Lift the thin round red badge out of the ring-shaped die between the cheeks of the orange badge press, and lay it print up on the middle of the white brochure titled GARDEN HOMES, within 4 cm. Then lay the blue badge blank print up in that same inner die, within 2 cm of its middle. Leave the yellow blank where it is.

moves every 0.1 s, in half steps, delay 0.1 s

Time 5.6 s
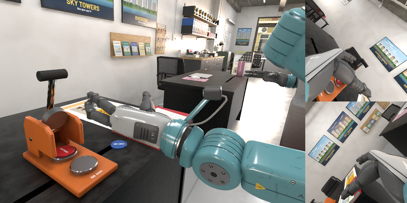C517 R625531461406492466466504594096t515488623i521606624m504606625e715562398 L484530342461483590592501540096t515512623i521394624m504394625e589534277

hold
Lm500502500
Li498500500m500519499
Li496500500m500544485
Li495500500m501555462
Lm502542456
Li498500500m502518468
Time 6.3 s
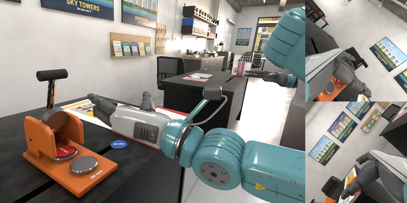C517 R625531461406492466466504594096t515488623i521606624m504606625e715562398 L484530343461483590592501540076t515512623i517395624m505447600e589534277

hold
Lm500501494
Lm500500496
L499502502496500501500
L492512510486502502500m500500498
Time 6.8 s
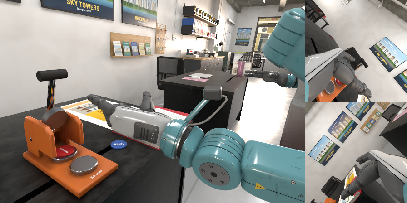C517 R625531461406492466466504594096t515488623i521606624m504606625e715562398 L484530343461483590592501540071t515512623i516395624m506456576e589534277

L484528525466506503500
L473546539444512507500
L467564544422516511500
L460576542405520516500e423506492
L454580536396524521500e416508496
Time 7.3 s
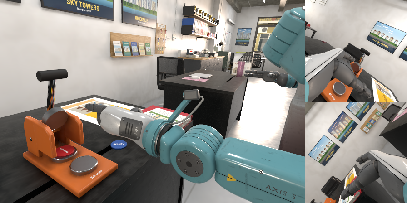C517 R625531461406492466466504594096t515488623i521606624m504606625e715562398 L479543351469524592594524525071t515512623i516395624m506456574e580535276

L451578526393528525500e409506502
L449568510393528527500e412502506
L449554495401528525500e418500510
L453538488415526522500e428498511
L461524486430522517500e441496512
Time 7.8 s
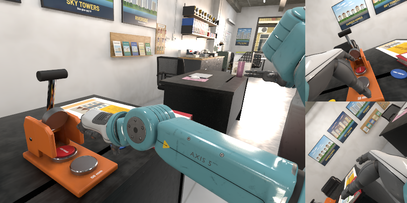C517 R625531461406492466466504594096t515488623i521606624m504606625e715562398 L466563353473585546584544468071t515512623i516395624m506456574e557536277

L472512489451516511500e457496510
L484504494473508507500e477498506
Le492500502
L500500500498500501500
hold
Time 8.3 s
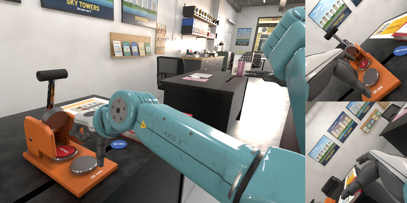C517 R625531461406492466466504594096t515488623i521606624m504606625e715562398 L461566350469593521577537448071t515512623i516395624m506456574e548536279

L500500500
Lt500502499i503498499
Lt499510496i507489495
Li507487494
Lt499507497i504487494
hold
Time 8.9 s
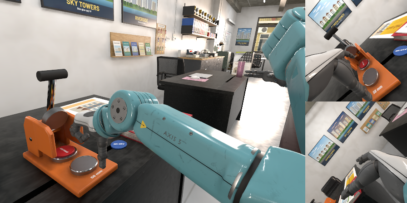C517 R625531461406492466466504594096t515488623i521606624m504606625e715562398 L461566350469593521577537448083t514519620i521386620m506456574e547535279

hold
hold
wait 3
L495506504496498493500
L489514507489498484500
L486520510486496479500
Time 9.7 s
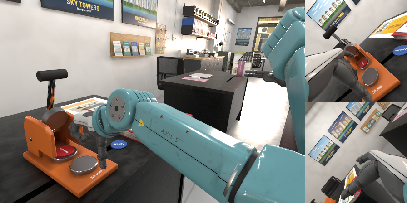C517 R625531461406492466466504594096t515488623i521606624m504606625e715562398 L460567351472594519578534447089t514522619i523379617m506456574e546535279

L484520511485496477500
L485520513485496475500
L483522513485496475500
L481522514485494477500
L478520517488496480500
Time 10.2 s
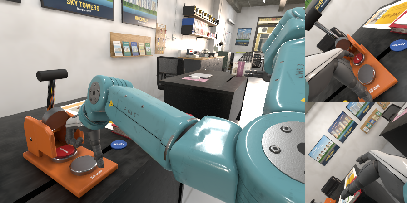C517 R625531461406492466466504594096t515488623i521606624m504606625e715562398 L457572353493600505585509448089t514522619i523379617m506456574e532530284

L470518519491496484500
L463518523493498489500
L461514525496498495500
L463510525
L471508516
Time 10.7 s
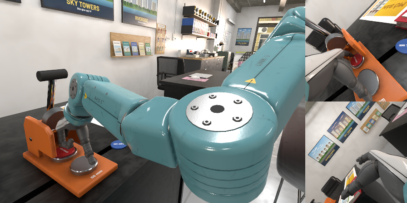C517 R625531461406492466466504594096t515488623i521606624m504606625e715562398 L449577359504600499586496450089t514522619i523379617m506456574e519527293

L480508512
L488510508
L491512505
hold
hold
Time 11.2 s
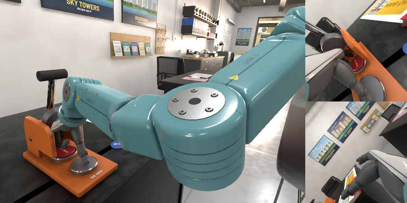C517 R625531461406492466466504594096t515488623i521606624m504606625e715562398 L445579361503600499586497450089t514522619i523379617m506456574e515527297

hold
L507500496
L512500492
L520502488
L523502487
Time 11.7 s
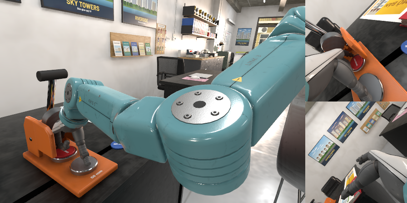C517 R625531461406492466466504594096t515488623i521606624m504606625e715562398 L446579360503600499586497450089t514522619i523379617m506456574e516527296

L525500485
L525498485
L525500485
L523500485
L514498490
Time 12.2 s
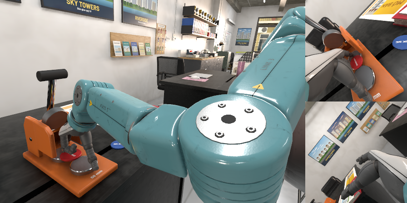C517 R625531461406492466466504594096t515488623i521606624m504606625e715562398 L453580356503600499586497450089t514522619i523379617m506456574e521529291

L503496497500502500500
L490492509501506502500
L482488517502508506500
L479486520504506505500
L482488517
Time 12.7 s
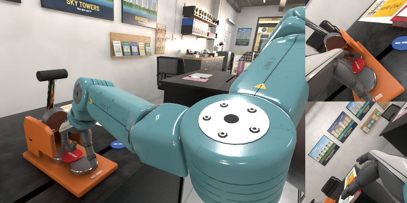C517 R625531461406492466466504594096t515488623i521606624m504606625e715562398 L451578357500600500584499446089t514522619i523379617m506456574e521528291

L489492511
L495498505
hold
hold
L497500503t501488505i492524509
L493500504t501482506i492530509
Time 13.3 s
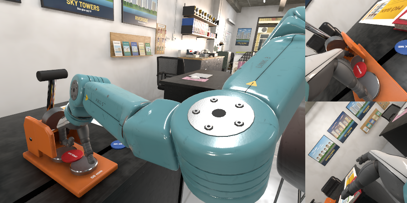C517 R625531461406492466466504594096t515488623i521606624m504606625e715562398 L449576360500600500584500446089t514522619i523379617m506456574e519528293

L489500507t501481504i495530501
L489500507i499516495
L491502505t500491499i500507493
L493502504t500491495i500504493
L495502504t500490491
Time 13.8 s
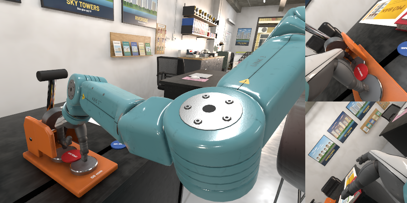C517 R625531461406492466466504594096t515488623i521606624m504606625e715562398 L447577361500600500584500446049t515500624i515414620m506456574e517527295

L497502503t500495493
Lt500496493
Lt500497500i500503499
Lt500499498i499500500
Li500499500
